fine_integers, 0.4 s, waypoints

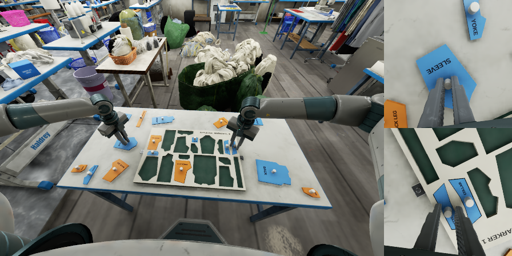R 543 -194 30, 0 -1 -100, 57 82 0, 24. L 535 400 21, 0 0 -100, 94 -35 0, 13. Base. Head 4 49. Camera 134 6 625, 66 4 -75, 7 -100 0
54314,-19445,3007,9321,29945,-84,2442,53531,39997,2127,25826,17844,8,1259,0,0,0,665,8498

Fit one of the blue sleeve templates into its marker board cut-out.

53570,-20375,6566,9333,29984,27,3242,52805,39067,6473,27178,15658,7,41,9,-5,0,652,8498
